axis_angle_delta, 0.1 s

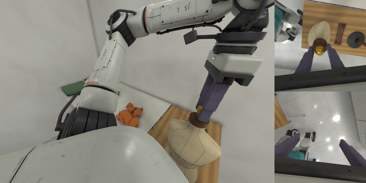R 345 -275 375, 0 0 -100, 0 -100 0, 128. L 359 216 374, -1 0 -100, 69 72 -1, 41. Base. Head 70 30. Camera 101 85 565, 29 81 -50, 94 -34 0

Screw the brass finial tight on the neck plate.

right position: 0.0 0.0 0.0
left position: 0.0 0.0 0.0; rotation: 0.01 0.00 1.00 27.0
base: 0.0 0.0 0.0
head: -0.1 0.0
